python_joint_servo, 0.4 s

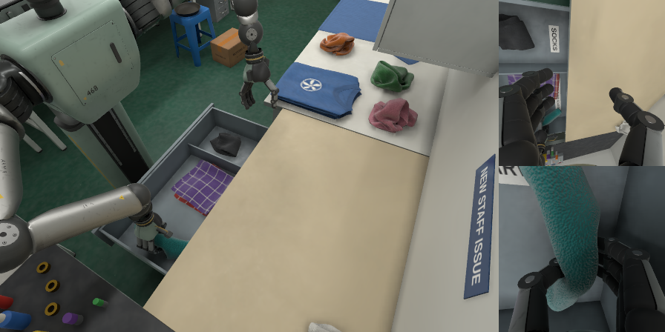R joints 80 41 -126 119 -61 -31 -113, 346 -244 681, 4 -13 -99, 13 -98 13, 23, tips 0 -20 145, 23 20 146, 0 20 147, -23 19 146. L joints 122 70 -121 125 -65 3 -34, 483 295 952, 25 -20 -95, 97 5 25, 80, tips 0 49 145, 23 -48 147, 0 -48 147, -23 -48 147. Torso joints 697. Base. Camera 832 -357 1592, -32 49 -81, 87 49 -4
right.servo_j([1.392, 0.715, -2.205, 2.069, -1.067, -0.533, -1.969])
right.gripper.move(0.023)
right.move_thumb(0.000, -0.020, 0.145)
right.move_index(0.023, 0.020, 0.146)
right.move_middle(0.000, 0.020, 0.147)
right.move_ring(-0.023, 0.019, 0.146)
left.servo_j([2.130, 1.225, -2.113, 2.188, -1.140, 0.048, -0.592])
left.gripper.move(0.080)
left.move_thumb(0.000, 0.049, 0.145)
left.move_index(0.023, -0.048, 0.147)
left.move_middle(0.000, -0.048, 0.147)
left.move_ring(-0.023, -0.048, 0.147)
torso.move(0.697)
base.move(0.000, 0.000, 0.000)

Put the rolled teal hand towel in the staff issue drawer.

right.servo_j([1.378, 0.719, -2.205, 2.050, -1.043, -0.531, -1.995])
right.gripper.move(0.021)
right.move_middle(0.000, 0.019, 0.147)
right.move_ring(-0.023, 0.020, 0.147)
left.move_thumb(0.000, 0.050, 0.145)
